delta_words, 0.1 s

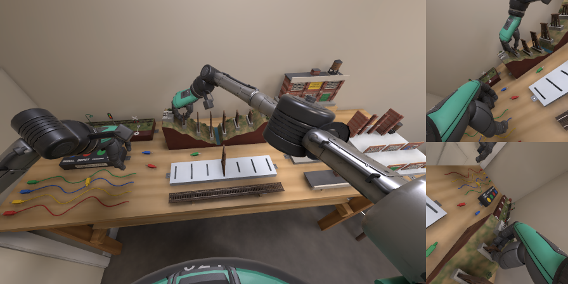R -123 422 533, -10 97 22, -99 -8 -11, 0, tips 15 39 124, 23 54 125, 6 54 125, -10 43 56, -22 42 51. L -253 368 285, 0 100 1, 10 1 -99, 34, tips 14 -13 125, 15 -80 126, 7 -44 74, -10 -41 66, -21 -39 60. Base. Head -6 46. Camera 1437, 0 73 68, 100 0 0

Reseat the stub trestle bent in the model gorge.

R down 2 away 1 tipaway 0 close 1t501508497i499495498m500496498r500499500l501499501 L right 0 open 1t500499500i500500500m500500500r500500500l500500500 B500500500 E501500
